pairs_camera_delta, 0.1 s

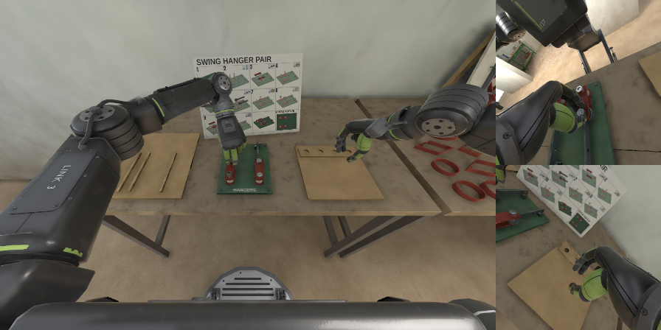R 286 -34 481, 1 65 76, -25 -74 63, 24, tips 15 27 124, 24 66 125, 6 66 125, -10 40 66, -21 39 59. L -61 -21 558, 3 68 74, -33 -69 64, 11, tips 16 -34 124, 24 -59 125, 6 -61 125, -10 -43 56, -22 -42 51. Base. Head 0 50. Camera 466, 0 -64 -77

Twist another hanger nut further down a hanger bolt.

R: position x=+0 y=+0 z=+0 grip=-1 thumb thumb_x=+0 thumb_y=+0 thumb_z=+0 index index_x=+0 index_y=+0 index_z=+0 middle middle_x=+1 middle_y=+0 middle_z=+0 ring ring_x=+0 ring_y=+0 ring_z=+0 little little_x=+0 little_y=+0 little_z=-1 | L: position x=+0 y=-1 z=+0 rotation rx=+0.6 ry=+13.9 rz=+17.5 grip=-11 thumb thumb_x=-2 thumb_y=-6 thumb_z=-2 index index_x=-1 index_y=+2 index_z=-1 middle middle_x=+0 middle_y=+4 middle_z=-1 ring ring_x=+0 ring_y=+0 ring_z=+0 little little_x=+1 little_y=+1 little_z=+1 | base forward=+0 left=+0 turn_left=+0.0
